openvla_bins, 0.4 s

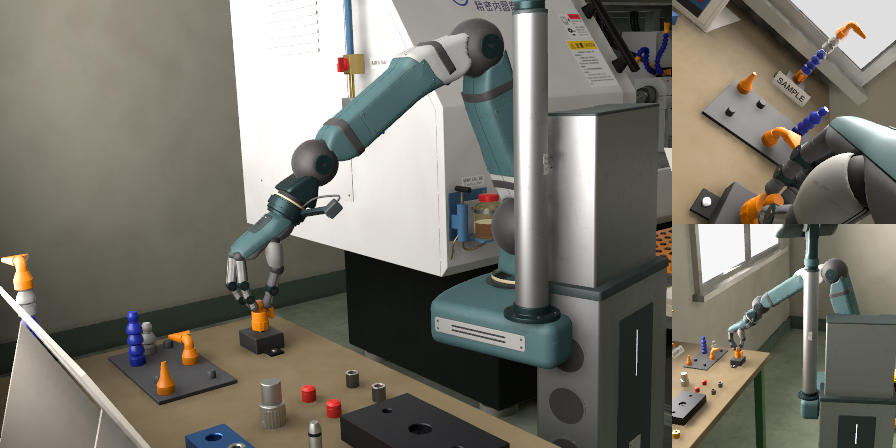R -122 120 1203, 4 98 17, -91 11 -40, 8, tips 15 33 124, 22 56 126, 4 56 125. Base. Camera 415, -5 -98 -19

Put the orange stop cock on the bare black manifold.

118 119 136 115 127 160 50 126 118 129 129 139 129 128 135 129 128 128 128
